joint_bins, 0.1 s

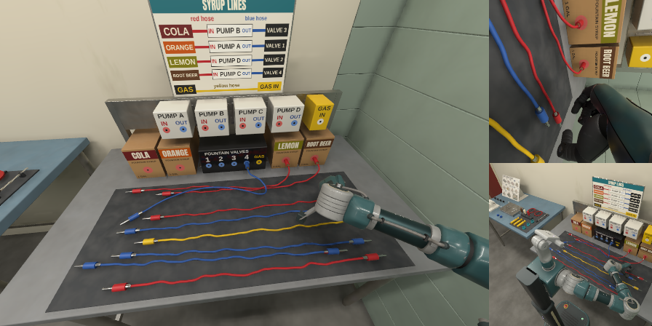R joints 41 70 -58 124 13 -89 35, 484 -374 69, 3 -71 -70, 100 4 1, 17, tips 17 25 106, 17 69 107, 7 44 74, -10 40 66, -22 39 59. Torso joints 598. Base. Head -6 41. Camera 135 -12 567, 75 -8 -66, -10 -99 0

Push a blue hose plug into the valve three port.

121 127 125 123 116 137 137 45 128 128 128 128 128 128 128 128 128 128 128 128 128 128 128 128 128 128 128 128 128
